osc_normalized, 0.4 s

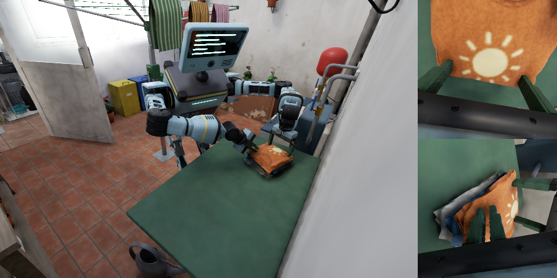R 530 100 848, 15 74 -65, -6 66 75, 9. L 586 220 843, 0 -1 -100, -100 -8 0, 110. Base. Camera 1061 -519 1409, -71 45 -55, 52 85 3

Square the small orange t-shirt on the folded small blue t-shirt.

[0.004, -0.043, -0.008, 0.000, 0.000, 0.000, 0.82, 0.000, 0.000, 0.000, 0.000, 0.000, 0.000, -1.00, 0.000, 0.000, 0.000]
